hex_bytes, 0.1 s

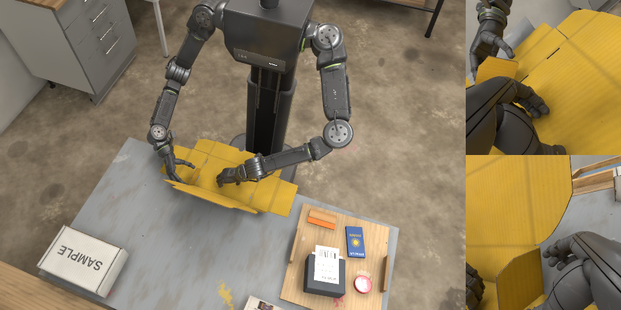R -184 1199 651, 83 50 -24, -27 0 -96, 71, tips 13 0 104, 18 86 105, 4 80 104, -10 84 102, -23 78 91. L -24 1234 641, 0 100 0, 96 0 -29, 42, tips 13 -12 105, 18 -64 105, 4 -70 105, -11 -68 102, -23 -70 92. Base. Camera 2109, -1 85 53, 100 1 0

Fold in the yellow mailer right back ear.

8046F17AA7D68828331118008008008008008008008008008007E67F17F08177EC800800800800800800A6180280D800800800800800800800800800800800800800800800800
